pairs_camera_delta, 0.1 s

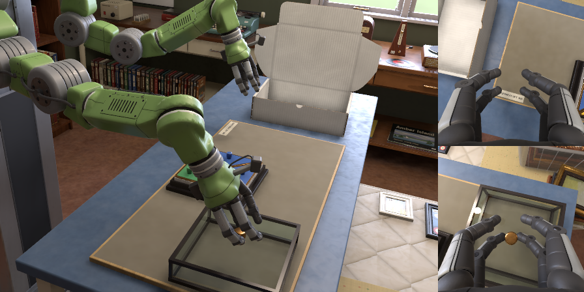R 56 159 839, 48 79 37, -8 46 -88, 33, tips 18 -24 146, 18 24 147, -18 17 147, -18 -17 147. L 99 -183 1352, 38 85 37, -14 45 -88, 34, tips 18 25 146, 18 -25 147, -18 -25 147, -18 25 147. Base. Camera 620, 6 -88 -46

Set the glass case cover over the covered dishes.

R: position x=+2 y=-18 z=-8 grip=-1 thumb thumb_x=+0 thumb_y=+0 thumb_z=+0 index index_x=+0 index_y=+0 index_z=+0 middle middle_x=+0 middle_y=-16 middle_z=-6 ring ring_x=+0 ring_y=+15 ring_z=-6 | L: position x=+0 y=+0 z=+0 rotation rx=-0.1 ry=+0.0 rz=+0.0 grip=-1 thumb thumb_x=+0 thumb_y=+0 thumb_z=+0 index index_x=+0 index_y=+0 index_z=+0 middle middle_x=+0 middle_y=+0 middle_z=+0 ring ring_x=+0 ring_y=-1 ring_z=+0 | base forward=+0 left=+0 turn_left=+0.0
